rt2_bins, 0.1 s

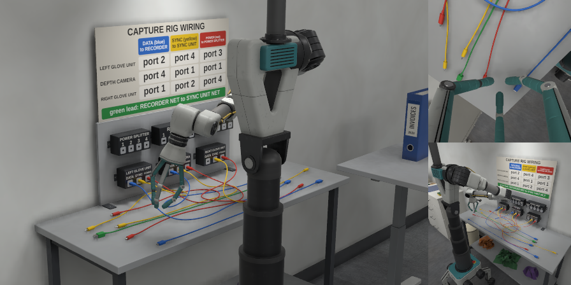R 315 142 109, 15 27 -95, -99 -1 -16, 25, tips 0 -19 200, 16 10 200, -16 9 199. Base. Camera -1193 1428 843, 68 -69 -26, -71 -70 1

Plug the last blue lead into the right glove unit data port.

0 118 134 120 128 128 130 218 128 128 128 128 128 128 128 128 128 128 128 128
